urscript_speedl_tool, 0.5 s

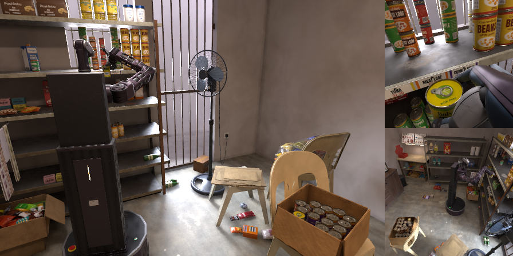R -646 79 1735, -74 66 15, 20 1 98, 46, tips 12 13 105, 20 72 107, 5 71 106, -8 36 47, -18 35 43. Base. Camera 1348, 0 30 95, 100 1 0

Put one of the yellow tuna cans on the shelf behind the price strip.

speedl(in_tool([-0.002, -0.005, -0.006, 0.00, 0.00, 0.00]), a=5)
rq_move(157)
set_thumb([0.000, 0.000, 0.000])
set_index([0.000, 0.000, 0.000])
set_middle([0.000, 0.000, 0.000])
set_ring([0.000, 0.000, 0.000])
set_little([0.000, 0.000, 0.000])
set_base([0.025, 0.011, 0.007])
